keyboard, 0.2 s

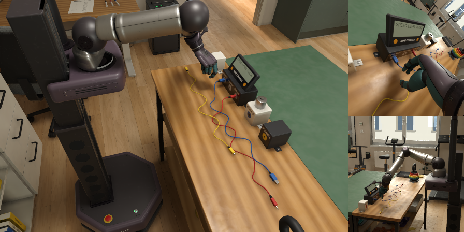R 171 733 1015, 3 100 5, 78 1 -62, 25, tips 14 27 124, 24 67 125, 6 67 126, -10 40 66, -22 39 60. Base. Camera 816, 0 71 70, 100 -1 0

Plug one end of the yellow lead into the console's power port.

> a21 f1 w26 q12 x1
